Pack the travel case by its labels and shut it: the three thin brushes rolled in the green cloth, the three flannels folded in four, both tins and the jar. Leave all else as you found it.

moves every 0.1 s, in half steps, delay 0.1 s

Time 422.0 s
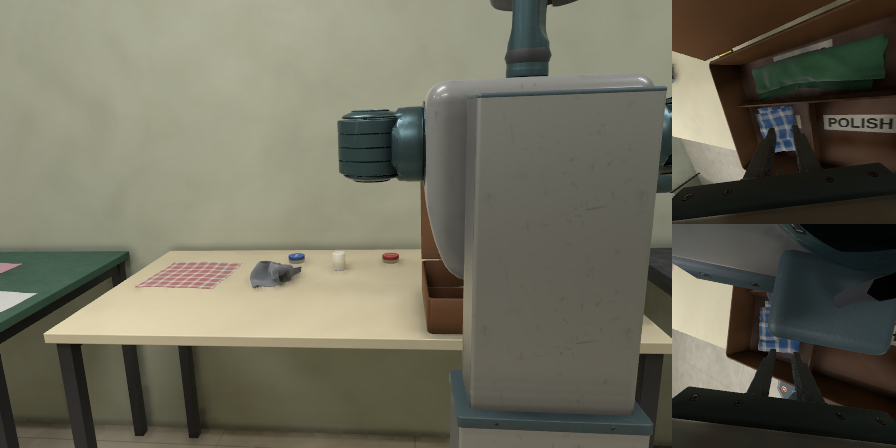C513 R592610536455589513588546491030e707539521 L595610558454589498588545487030e548522564

R480462500497502470500 L480462500497498472500
R482466500497500474500 L480466500497498474500
R484472500498500478500 L484470500498500478500
R486476500498500480500 L486476500496500482500
R488480499498502484500 L488480499496500484500
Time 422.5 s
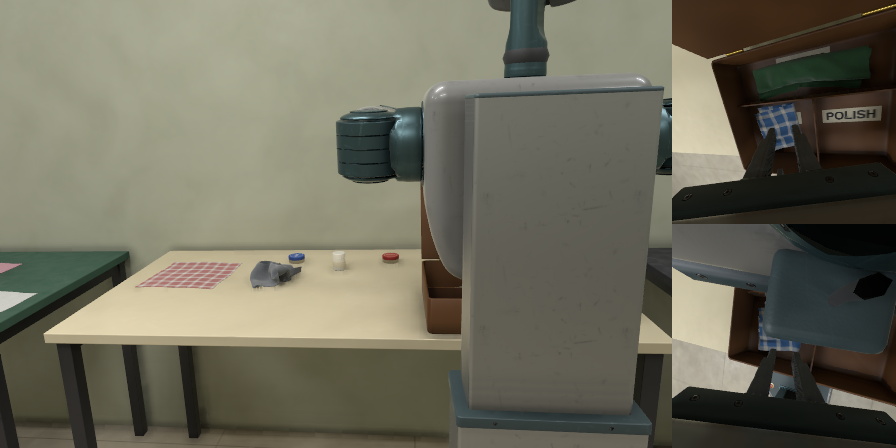C513 R589603536473596511595528489030e691528536 L591602558472596496595527487030e530516568

R490482501498500486500 L490484499497498488500
L492488499
L496492498500500496500
hold
hold
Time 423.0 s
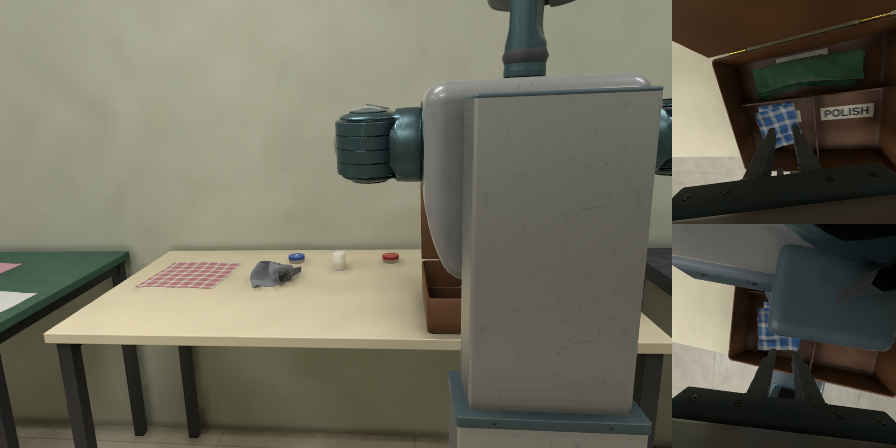C513 R587600537481598510597520489030e683523542 L590600558478597494597521487030e522515569

hold
hold
B500501500
B500505500
B501511500
B501517500
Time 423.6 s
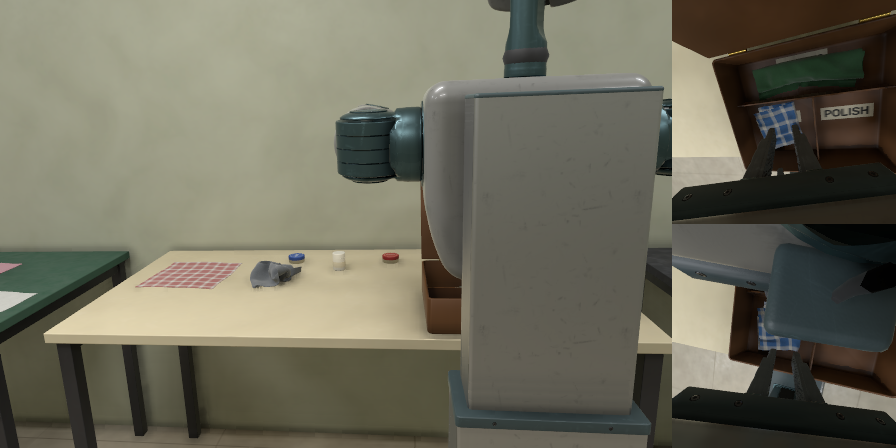C513 R587600537480597510597521489030e682523542 L589600558478597494597521487030e521515569

L494500499 B502523500
B502529500
B502534500
B503539500
R498498496 B503544500
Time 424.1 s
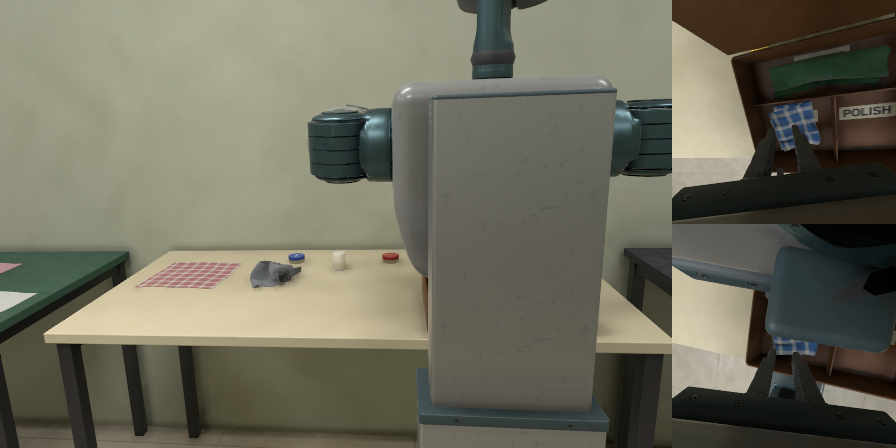C513 R573600539480598510597521489030e668523545 L576600561478597494597521487030e508515572

B503549500
B504553500
B505557500
B504561500
B504564500
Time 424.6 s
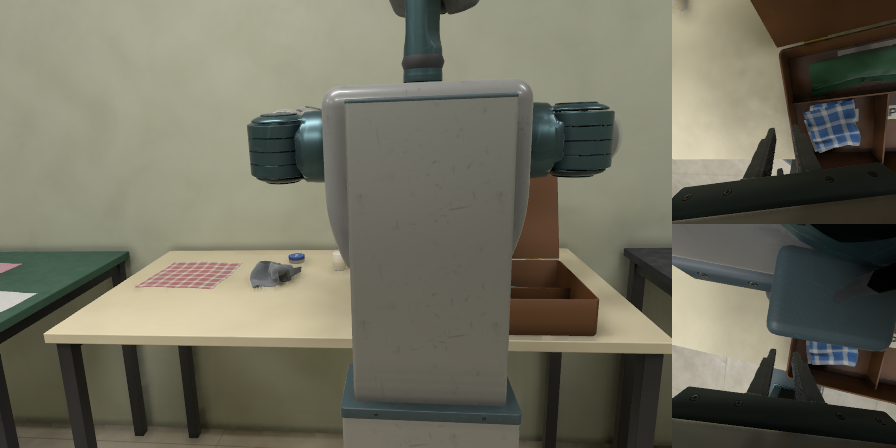C513 R546600545480598510597521489030e641523550 L549600566478597494597521487030e481515578

B505566500
B505569500
B505571500
B505572500
B505572500
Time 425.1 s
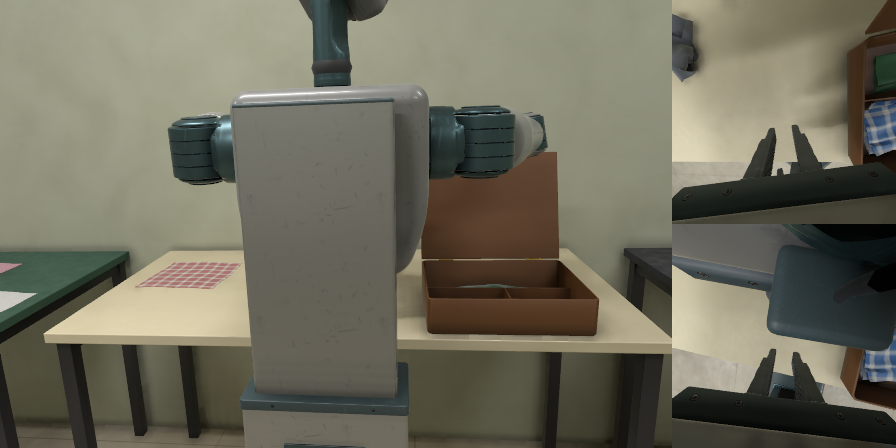C513 R510600552480598510597521489030e605523557 L513600574478597494597521487030e445515585

B505573500
B505573500
B505573500
B505571501
B505569500
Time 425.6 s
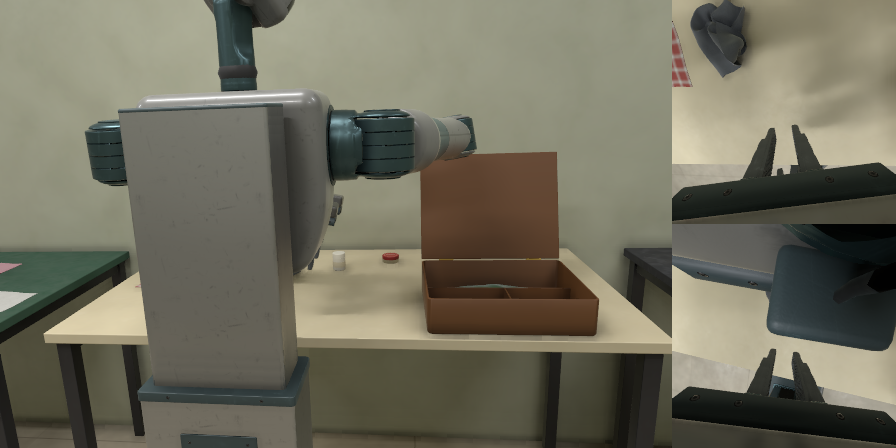C513 R470600560481598510597521489030e566523565 L473600581479598494597521487030e405515593

B505568500
B504566500
B504562500
B504558500
B504555500
